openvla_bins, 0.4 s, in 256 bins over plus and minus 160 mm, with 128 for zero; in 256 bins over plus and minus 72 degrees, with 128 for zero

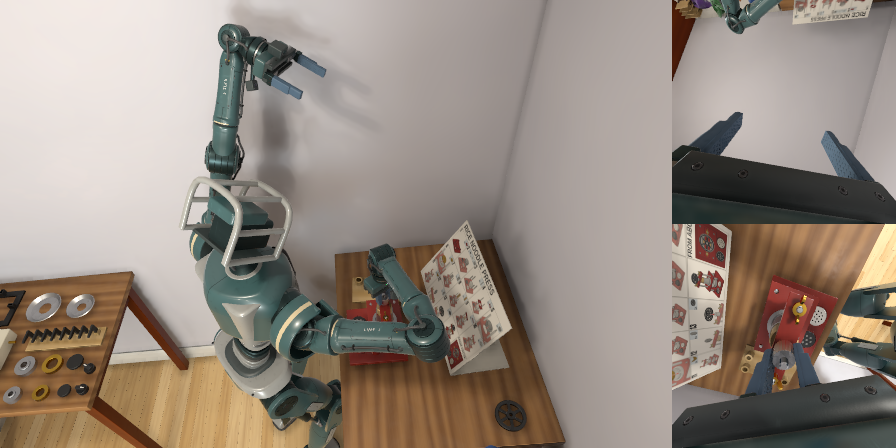R 149 230 1400, 10 67 73, -83 47 -31, 27. L -62 -333 1052, 86 51 -6, 42 -63 65, 110. Base. Camera 2212, -10 -67 -73

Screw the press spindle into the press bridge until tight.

128 128 128 128 128 128 97 128 128 128 128 128 128 255 128 128 128
